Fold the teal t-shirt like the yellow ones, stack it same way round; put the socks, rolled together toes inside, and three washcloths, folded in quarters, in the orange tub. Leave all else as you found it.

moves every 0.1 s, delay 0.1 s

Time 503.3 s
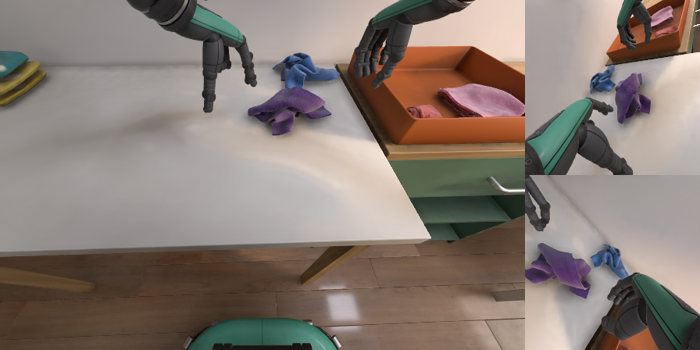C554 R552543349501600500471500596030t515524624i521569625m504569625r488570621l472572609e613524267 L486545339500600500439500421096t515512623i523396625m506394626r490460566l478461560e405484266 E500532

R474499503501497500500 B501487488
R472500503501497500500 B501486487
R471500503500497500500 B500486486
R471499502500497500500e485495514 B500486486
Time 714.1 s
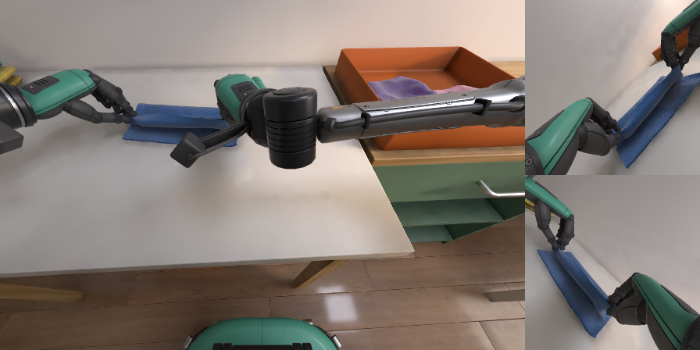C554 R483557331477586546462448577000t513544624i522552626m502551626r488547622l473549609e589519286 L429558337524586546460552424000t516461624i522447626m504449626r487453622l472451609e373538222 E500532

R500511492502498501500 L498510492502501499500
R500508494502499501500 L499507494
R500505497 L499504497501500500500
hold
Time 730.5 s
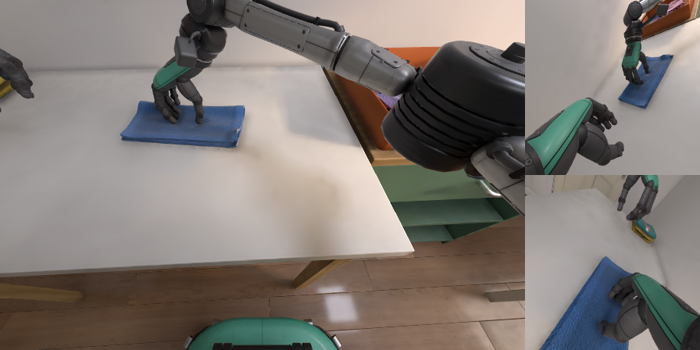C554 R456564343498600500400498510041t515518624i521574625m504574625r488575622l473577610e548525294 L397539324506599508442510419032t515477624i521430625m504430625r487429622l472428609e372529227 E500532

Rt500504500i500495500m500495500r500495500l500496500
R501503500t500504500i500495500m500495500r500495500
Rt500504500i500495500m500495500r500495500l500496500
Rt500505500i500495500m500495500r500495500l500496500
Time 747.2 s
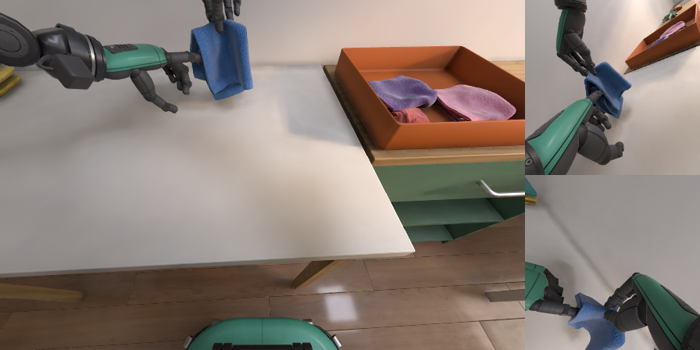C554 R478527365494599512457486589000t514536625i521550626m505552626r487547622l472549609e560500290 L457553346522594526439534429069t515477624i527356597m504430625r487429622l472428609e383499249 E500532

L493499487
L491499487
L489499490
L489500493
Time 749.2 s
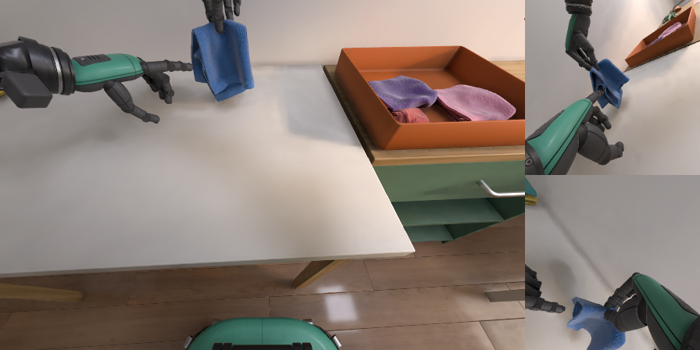C554 R478527365494599512457486589000t514536625i521550626m505552626r487547622l472549609e560500290 L449554339522594526440535428069t515477624i527356597m504430625r487429622l472428609e377507240 E500532

L503499505
L504500506
L505500507
L506499507
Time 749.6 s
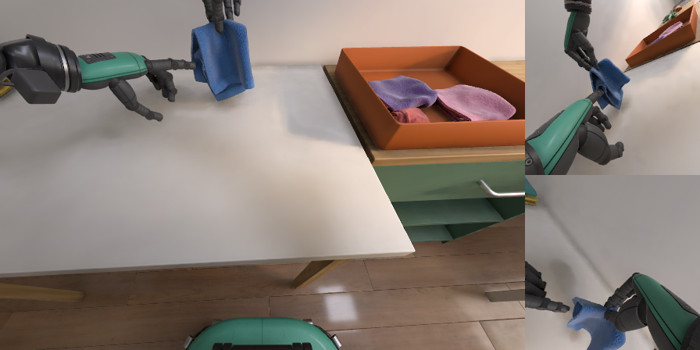C554 R478527365494599512457486589000t514536625i521550626m505552626r487547622l472549609e560500290 L450555341522594526440534428069t515477624i527356597m504430625r487429622l472428609e378505242 E500532

L507499508
L507499510500500500500
L508499511
L507498509
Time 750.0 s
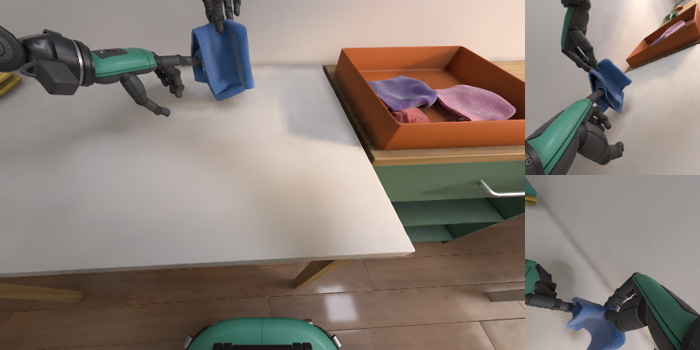C554 R478527365494599512457486589000t514536625i521550626m505552626r487547622l472549609e560500290 L453554344522594526439534428069t515477624i527356597m504430625r487429622l472428609e380502246 E500532

L507496505
L505493502
L503489500
L502487499
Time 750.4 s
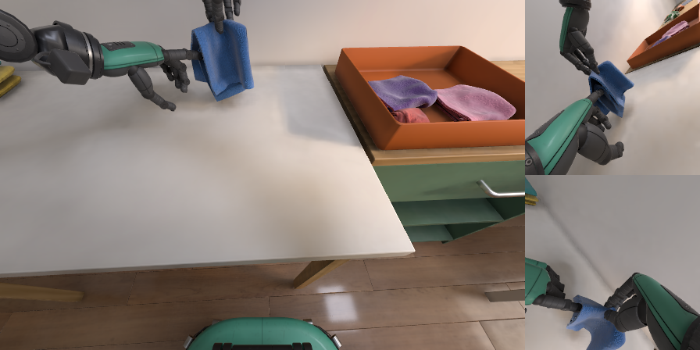C554 R478527365494599512457486589000t514536625i521550626m505552626r487547622l472549609e560500290 L456552347522594526439534428069t515477624i527356597m504430625r487429622l472428609e383500250 E500532

L502488499
L502489498
L502491497
L502492497
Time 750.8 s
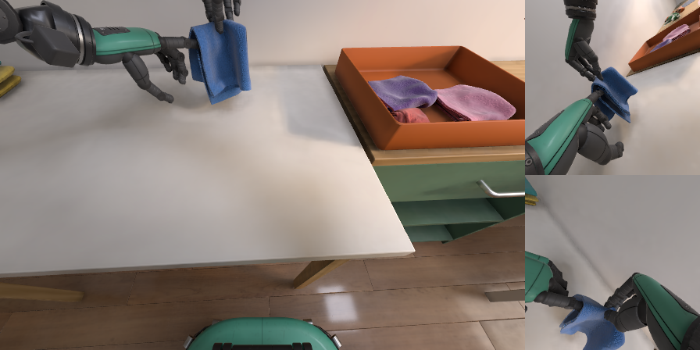C554 R478527365494599512457486589000t514536625i521550626m505552626r487547622l472549609e560500290 L457547346522594526439534428069t515477624i527356597m504430625r487429622l472428609e383498249 E500532

L501493498
hold
hold
hold
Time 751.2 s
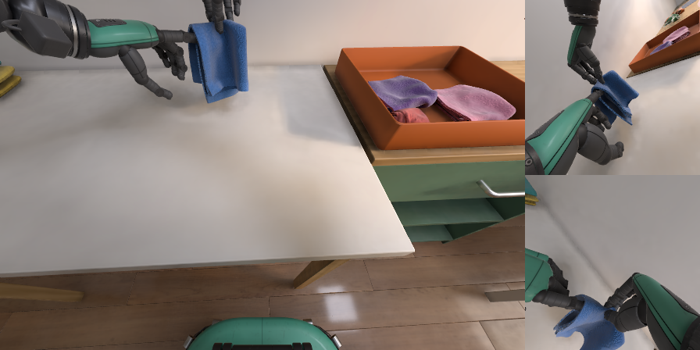C554 R478527365494599512457486589000t514536625i521550626m505552626r487547622l472549609e560500290 L457545346522594526439534428069t515477624i527356597m504430625r487429622l472428609e383498248 E500532

hold
L500499499
hold
hold
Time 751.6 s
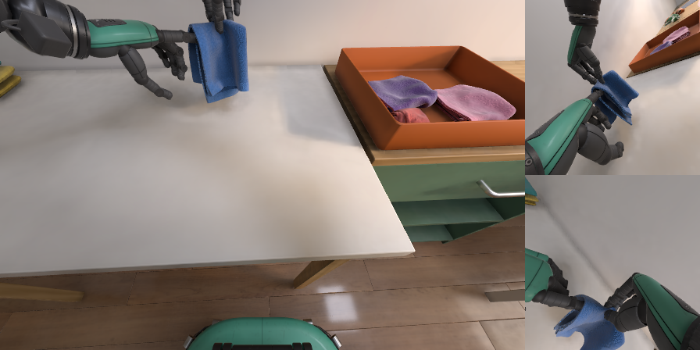C554 R478527365494599512457486589000t514536625i521550626m505552626r487547622l472549609e560500290 L457545346522594526439534428069t515477624i527356597m504430625r487429622l472428609e383498248 E500532

hold
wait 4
R500503499 L500503500
R500508500 L500507500
R500512500 L500512499
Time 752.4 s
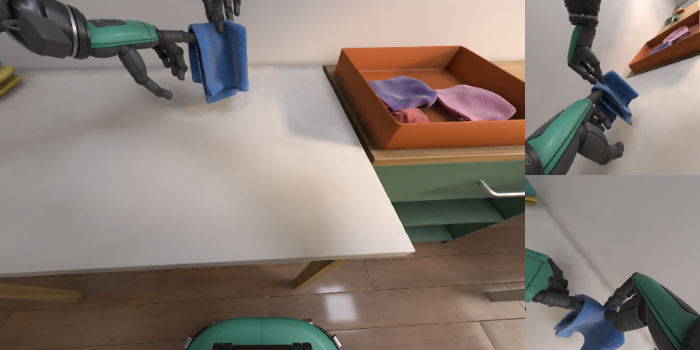C554 R478527365494599512457486589000t514536625i521550626m505552626r487547622l472549609e560501290 L457546346522594526439534428069t515477624i527356597m504430625r487429622l472428609e383498248 E500532

R501514500 L500514499
R501515500e503502501 L500515500
R500516500 L500515500
R500515500 L500516499
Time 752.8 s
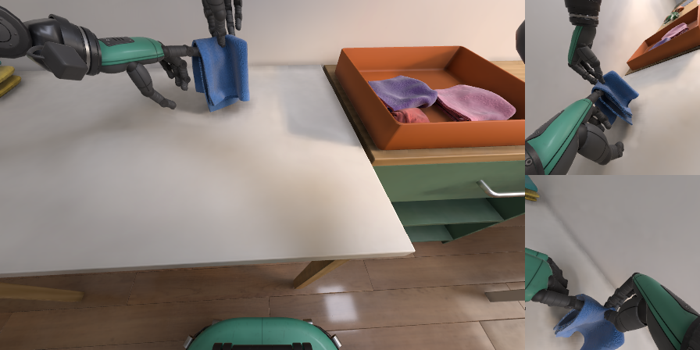C554 R478532365494599512457486589000t514536625i521550626m505552626r487547622l472549609e561503290 L457551346522594526439534428069t515477624i527356597m504430625r487429622l472428609e383499249 E500532

R500516500 L500515499
R500512500 L500512500
R501509500 L500509500
R500504499 L500504499
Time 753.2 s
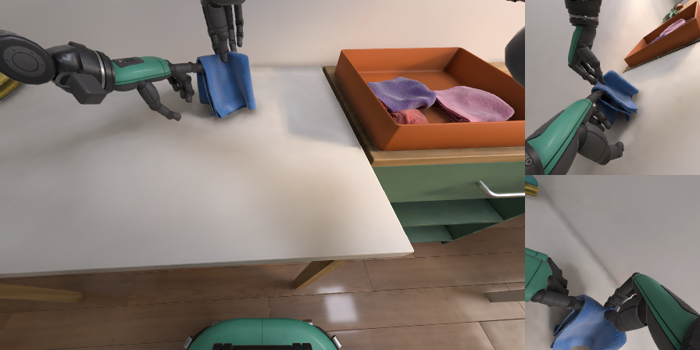C554 R478540366494599512457486589000t514536625i521550626m505552626r487547622l472549609e563505291 L457559346522594526439534428069t515477624i527356597m504430625r487429622l472428609e383500251 E500532

R500501499
hold
hold
hold
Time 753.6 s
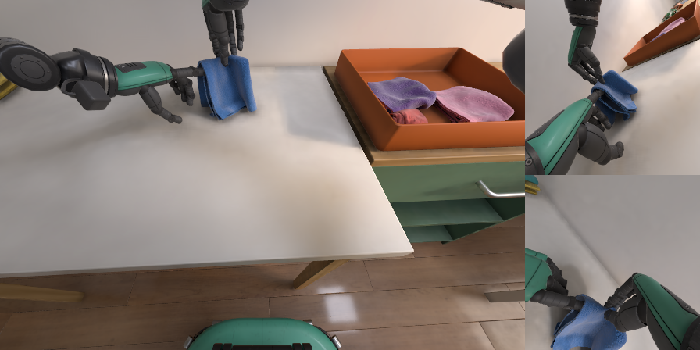C554 R478541366494599512457486589000t514536625i521550626m505552626r487547622l472549609e563506291 L457560346522594526439534428069t515477624i527356597m504430625r487429622l472428609e383500251 E500532

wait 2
Rt505535483i497480490m500489494l500501501
Rt503522491i499493497m500498497r500507501l499507501
Rt501501498i500509500m500511500r499516501l499517501
Rt501488500i499517500m501513499r500517500l499520500
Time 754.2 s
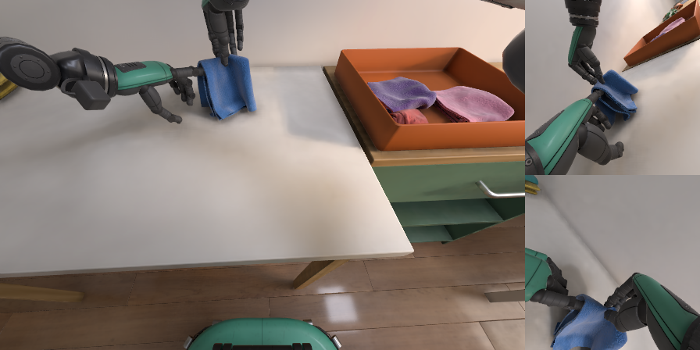C554 R478541366494599512457486589001t514537624i522552626m504553626r487551622l472553610e563506291 L457560346522594526439534428069t515477624i527356597m504430625r487429622l472428609e383500251 E500532

Rt501485500i499517500m500513499r501516499l501513500
Rt501486501i499515499m500511499r501508499l501507499
Rt500495500i500506499m500506500r500505500l501504499
Ri500501499m500502500r500502500
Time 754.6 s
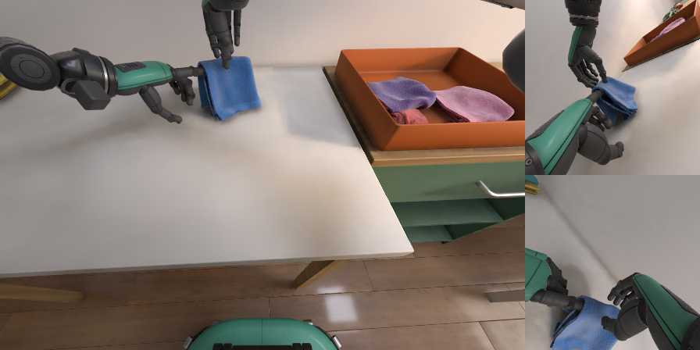C554 R478541366494599512457486589031t515523624i521570625m504569625r488568622l472570609e563506291 L457560346522594526439534428069t515477624i527356597m504430625r487429622l472428609e383500251 E500532

Rt500501500i500498500
hold
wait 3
R501502499
R501505499
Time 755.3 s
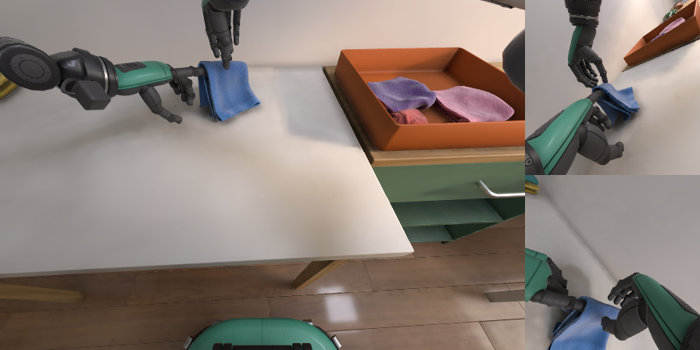C554 R478541366494599512457486589030t515524624i521569625m504570625r488570622l472572609e563506291 L457560346522594526439534428069t515477624i527356597m504430625r487429622l472428609e383500251 E500532

R502507499
R502507499
R502507499
R502506499
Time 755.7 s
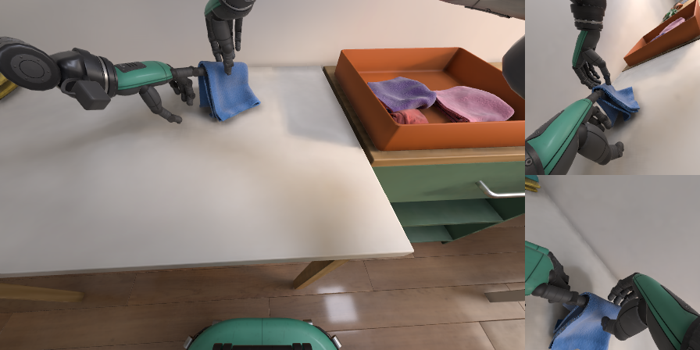C554 R479544365493599512457486589030t515524624i521569625m504570625r488570622l472572609e564507292 L457560346522594526439534428069t515477624i527356597m504430625r487429622l472428609e383500251 E500532

R502506499
R501505498
hold
hold
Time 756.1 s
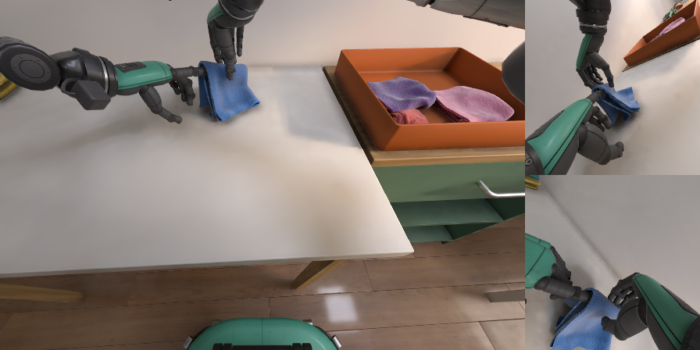C554 R479547365493599512457486589030t515524624i521569625m504570625r488570622l472572609e565508292 L457560346522594526439534428069t515477624i527356597m504430625r487429622l472428609e383500251 E500532

R500500500
hold
Rt500496500i500505500m500505500r500505500l500504500
R500499500499498501500t500491500i500509500m500509500r500509500l500509500
R500499501498496502500l500507500
R500499501497495502500l500505500
R500499501497494502500t500498500
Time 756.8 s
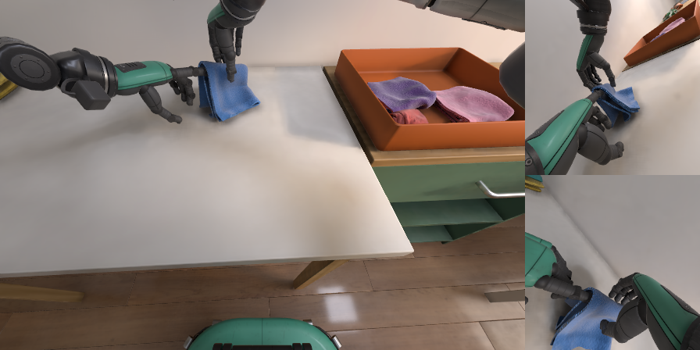C554 R479547365492599510455487588045t515517624i521577625m504577625r488577622l472579609e566509292 L457560346522594526439534428069t515477624i527356597m504430625r487429622l472428609e383500251 E500532

R500499501496493503500
R500499501496493503500
R500499500496493503500
R500500500495493503500e499504501
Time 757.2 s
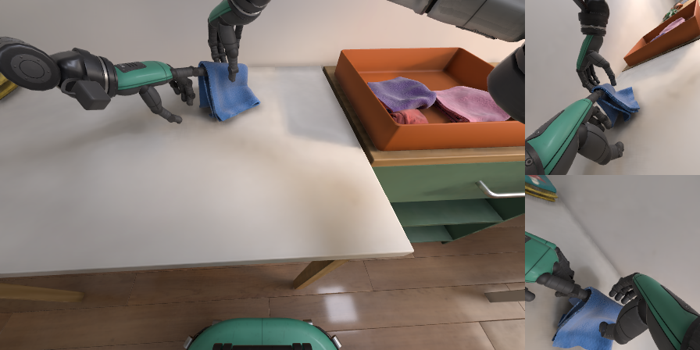C554 R479547365488599504447490584048t515515624i521578625m504578625r488579622l472581609e566512292 L457560346522594526439534428069t515477624i527356597m504430625r487429622l472428609e383500251 E500532

R500503500495494504500
R500504501495494504500
R501505501495495504500
R500507499496495503500
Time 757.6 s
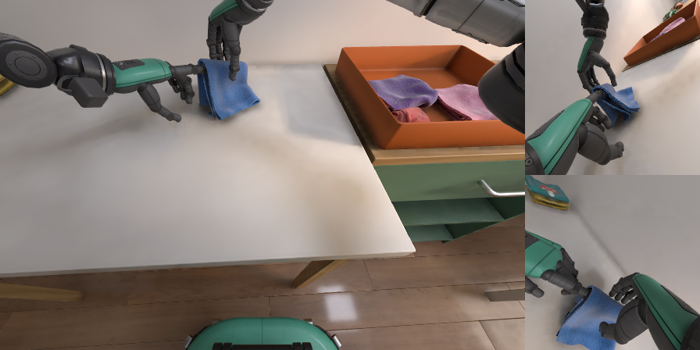C554 R479547365482598496439493579048t515515624i521578625m504578625r488579622l472581609e565514293 L457559345522594526439534428069t515477624i527356597m504430625r487429622l472428609e383500250 E500532

R499508499496496503500
R500506500497497502500
R500503500498498501500
hold
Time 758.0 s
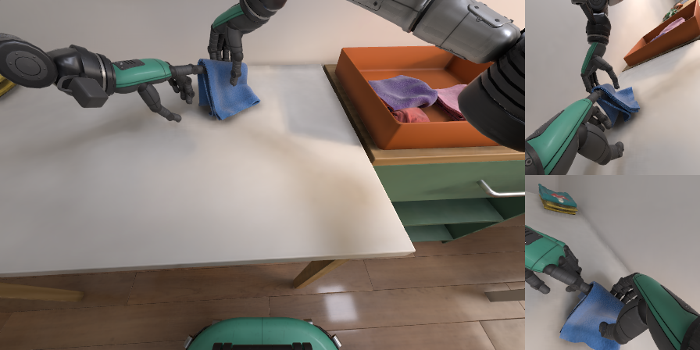C554 R479550365479597489435495576048t515515624i521578625m504578625r488579622l472581609e564518294 L457559345522594526439534428069t515477624i527356597m504430625r487429622l472428609e383500250 E500532

hold
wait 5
Rt500505500i500496500m500496500r500496500l500495500
Ri500495500m500495500r500495500l500494500
R499499501t500505500r500495500l500494500
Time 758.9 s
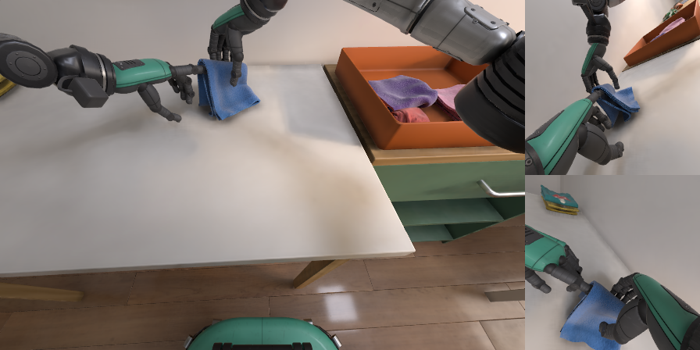C554 R479550365479597488434495575048t515515624i521578625m504578625r488579622l472581609e564518294 L457559345522594526439534428069t515477624i527356597m504430625r487429622l472428609e383500250 E500532

Rt500504500i500496500m500495500r500495500l500494500
R499500501t500504500i500496500m500495500r500495500l500494500
R499500501t500504500i500496500r500495500l500495500
Rt500504500i500496500m500495500r500495500l500495500
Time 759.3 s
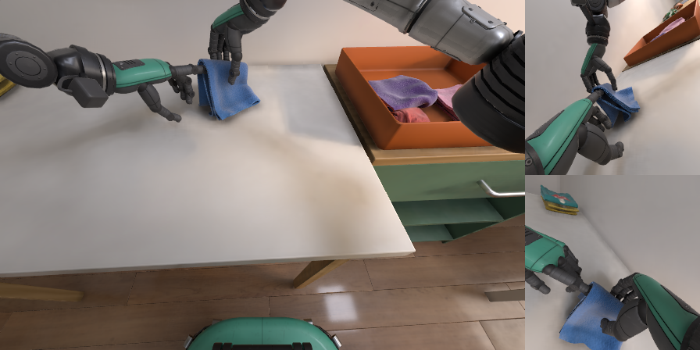C554 R478550365479597488434495575035t515522624i521572625m504571625r488571622l472572609e563518294 L457559345522594526439534428069t515477624i527356597m504430625r487429622l472428609e383500250 E500532

R499499500t500504500i500496500m500495500r500495500l500495500
Rt500504500i500496500r500495500l500495500
Rt500504500i500496500m500495500r500495500l500495500
Rt500504500i500496500m500495500r500495500l500495500
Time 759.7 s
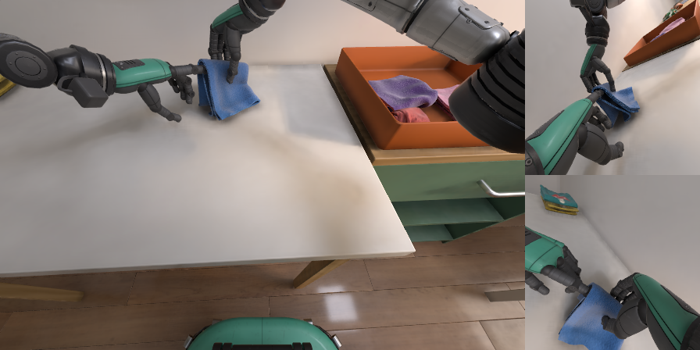C554 R478550366479597488434495575025t515526624i521567625m504565625r488565622l472566609e562518294 L457559345522594526439534428069t515477624i527356597m504430625r487429622l472428609e383500250 E500532

Rt500504500i500496500m500495500r500495500l500495500
Rt500505500i500496500m500495500r500495500l500495500
Rt499505500i500496500m500495500r500495500l500495500
Rt499505500i500495500m500495500r500495500l500495500
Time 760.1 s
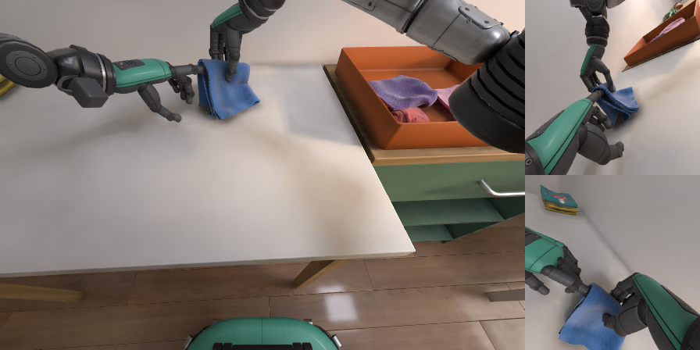C554 R478550366479597488434495575015t516531624i521562625m504560625r488559622l472559609e562518294 L457559345522594526439534428069t515477624i527356597m504430625r487429622l472428609e383500250 E500532

Rt500505500i500495500m500495500r500495500l500495500
Rt500506500i500495500m500494500r500495500l500495500
Rt500507499i500494499m500493499r500494500l500495500
Rt500503499i500493499m500492499r500494500l501496500
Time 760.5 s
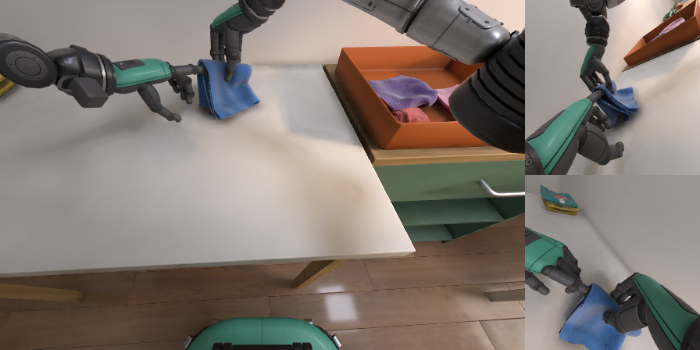C554 R478550366479597488434495575010t515533625i521559626m504557626r488554622l472554609e562518294 L457559345522594526439534428069t515477624i527356597m504430625r487429622l472428609e383500250 E500532

Ri500492499m500492498
Rm500497498
Ri500492498l500499500
Rt500508498i500496498m501496498
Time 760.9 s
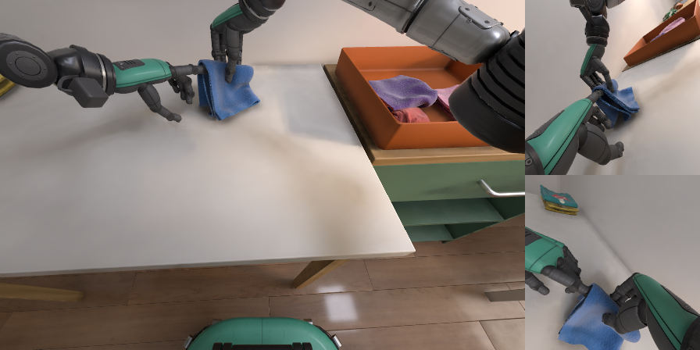C554 R478550366479597488434495575008t515530626i521554626m503552627r487548622l473549609e562518294 L457559345522594526439534428069t515477624i527356597m504430625r487429622l472428609e383500250 E500532

Rt501521494i499490496m501492497
Rt503533487i498484493m501489495
Rt504541481i498479490m501487493
hold
hold
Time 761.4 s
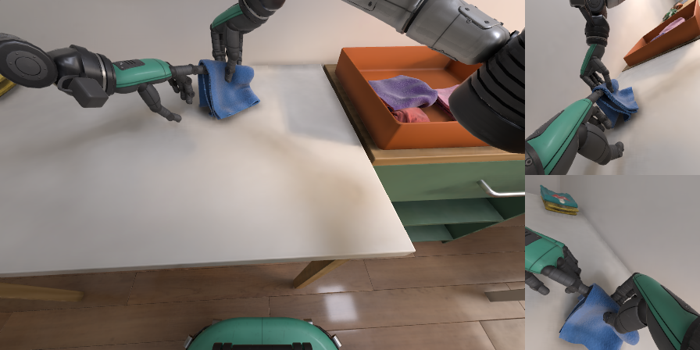C554 R478550366479597488434495575005t515533625i520553626m505552626r487547622l473549609e562518294 L457559345522594526439534428069t515477624i527356597m504430625r487429622l472428609e383500250 E500532

L498500496t500504500i498508509m500496500r500496500l500496500
Rm500486493 L495500493i494548528
L493499490i494554527
Ri498479490 L492499488
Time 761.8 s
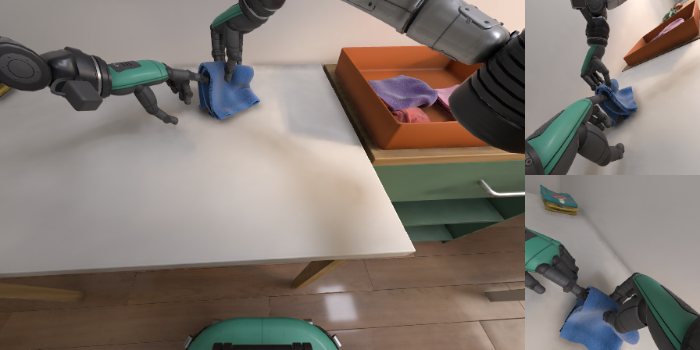C554 R478550366479597488434495575004t515533625i521553626m503552627r487548622l473549609e562518294 L455559344522594526439535428061t515480624i523382618m504426625r487426622l472424609e382500249 E500532

R500498500t505539481i498478490 L490500487i499522503l500499500
R500498500501500500500 L489500486i500513500
R499496499502500499500 L488498485i500512500
R500495499502501498500t505540481 L487497484i500499500
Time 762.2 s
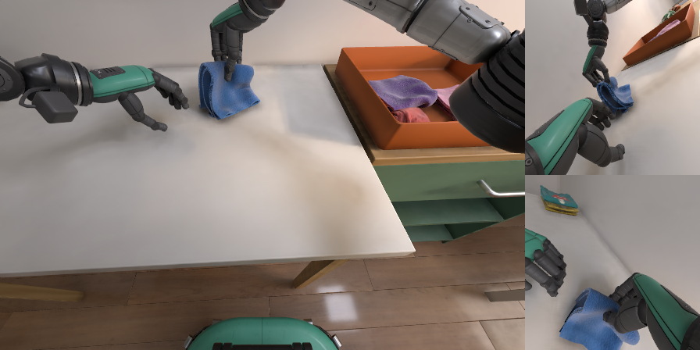C554 R478550366479597489434494575004t515533625i521553626m501551626r487548622l473549609e562518294 L451559338522594526439535428044t515481624i521418625m504426625r487425622l472423609e378505242 E500532

R500493499502501498500 L485497484t500493499i501500500m500502500
R500492499502500499500m504486493 L484497484t500501500i500503500m501500500
R500491499503501499500i498478490 L484495487499500501500t500501500i500505500m500499500
R501491499504502499500 L483494490498499502500i500505500m500499500
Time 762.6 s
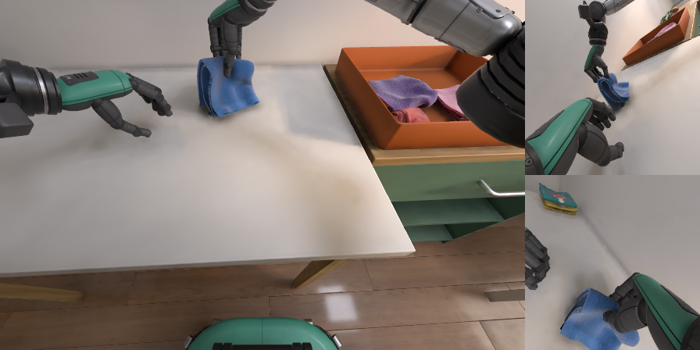C554 R478547366481598492435493576004t515533625i521553626m501551627r487548622l473549609e563516294 L444558331522594526440535428040t515478624i521421625m504427625r487425622l472423609e373518232 E500532

R502490499504502499500 L481491492497499502500i500504500
R502488500504503499500t505541481 L480489493497498502500i500503500
R502486499504503499500i498478490 L480486494497498503500
R504486499504503498500e506489496 L479484495497498503500
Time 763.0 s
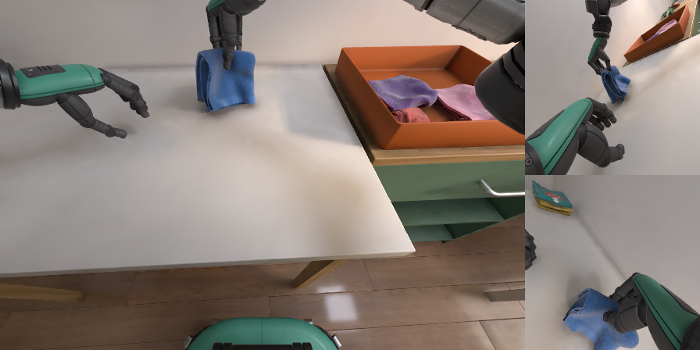C554 R479543366482598499438490577004t515533625i521553626m501551627r487548622l473549609e565514293 L436554328519595524441530425040t515480624i521426625m504426625r487425622l472423609e372532227 E500532

R506485499505503498500e507488496 L479483495497499502500
R506485499504503499500e507489496 L478484496497499502500
R506485499504503499500 L478484496497498503500
R506485499504503499500 L478486496497498503500
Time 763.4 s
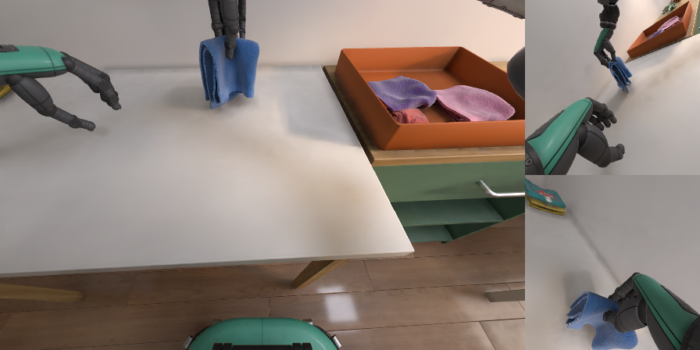C554 R481537366484599506441486579004t515533625i522553626m501551627r487548622l473549609e567509292 L426547326515597520441525423040t515480624i521426625m504426625r487425622l472423609e372535226 E500532

R507484500505504499500 L479487496497498502500
R507485499505504500500 L479489496497498502500
R509485499505505501500 L479491496498498502500
R512485500505506501500i497477489 L479492497498498502500
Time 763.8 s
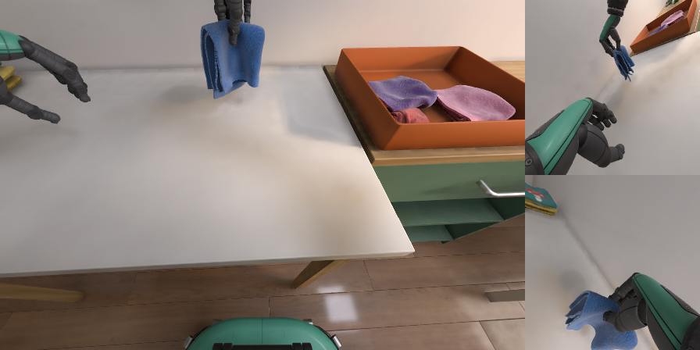C554 R484530366485598514445480581004t515533625i522553626m501551627r487548622l473549609e571506290 L417542324512598516443520420040t515480624i521426625m504426625r487425622l472423609e373536226 E500532

R513485500505505501500 L480492497498498502500
R514486500505505501500 L481492497498498501500
R514488500505505501500 L482494497498498501500
R513488501504504501500 L483495497
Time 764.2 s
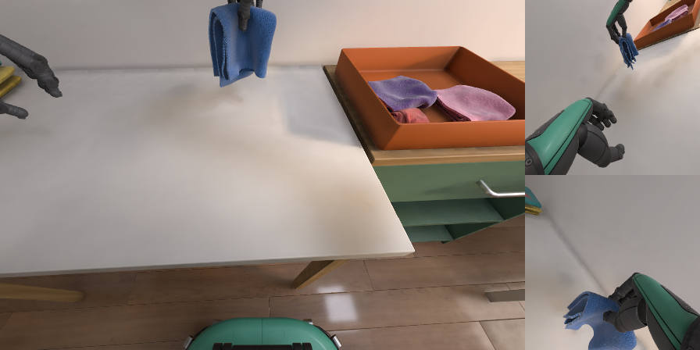C554 R490524366485596523452473584004t514533625i522553626m501551627r487548622l473549609e576503288 L408539323510599514445517418040t515480624i521426625m504426625r487425622l472423609e373536226 E500532

R513488501504504501500e510494495 L485495498499499501500
R512489500504504501500e509493494 L486496498499498501500
R511491500503503501500 L488497498499498501500
R509493500502502501500 L490498499499499501500
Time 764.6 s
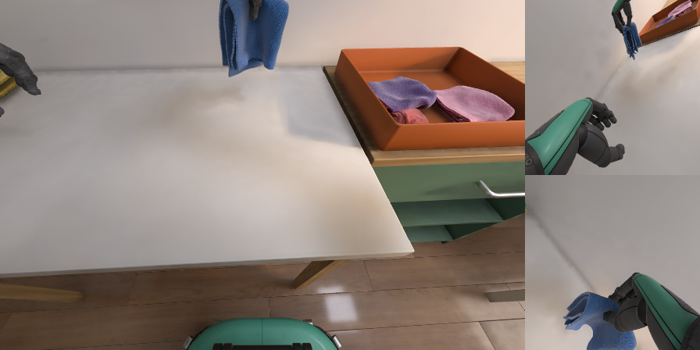C554 R495520367485595529458467584004t514533625i522553626m501551627r487548622l473549609e581501285 L401538322508599512447515417040t515480624i521426625m504426625r487425622l472423609e373536226 E500532

R505495500501502500500
L499499499
hold
hold
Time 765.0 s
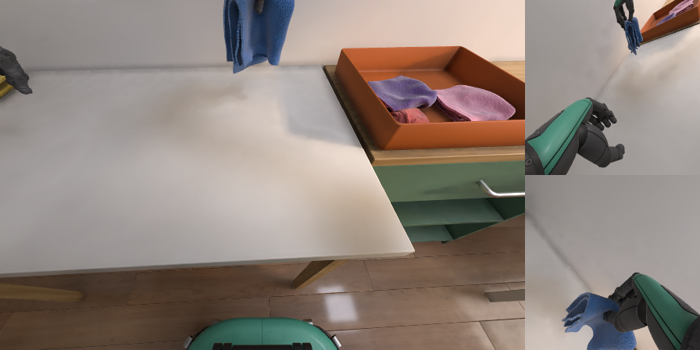C554 R497518367486594530459466585004t514533625i522553626m501551627r487548622l473549609e582500284 L399537322508599512447514416040t515480624i521426625m504426625r487425622l472423609e373536226 E500532

L500499500
hold
hold
hold
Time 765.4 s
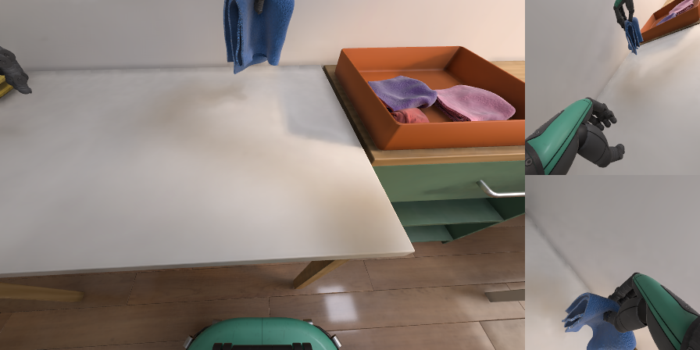C554 R497518367486594530459466585004t514533625i522553626m501551627r487548622l473549609e582500284 L399537322508599512447514416040t515480624i521426625m504426625r487425622l472423609e373536226 E500532

hold
R500499500
hold
hold
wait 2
